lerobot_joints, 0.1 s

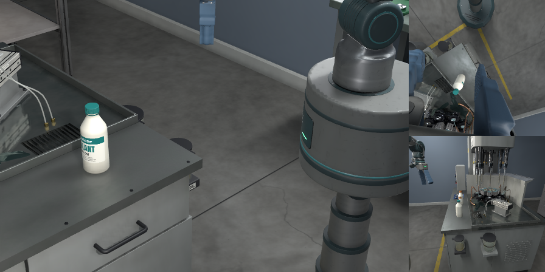R joints -20 7 112 0 61 20, 441 150 1270, 0 0 -100, 0 100 0, 90. Torso joints 345. Camera 432 1618 1898, 1 -85 -52, -100 -2 2
{"j1.pos": -20.1, "j2.pos": 7.0, "j3.pos": 112.3, "j4.pos": 0.0, "j5.pos": 60.6, "j6.pos": 20.1, "grip.pos": 100, "t1.pos": 344.5}

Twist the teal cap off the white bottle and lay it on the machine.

{"j1.pos": -20.1, "j2.pos": 7.1, "j3.pos": 112.2, "j4.pos": 0.0, "j5.pos": 60.7, "j6.pos": 20.1, "grip.pos": 100, "t1.pos": 344.5}
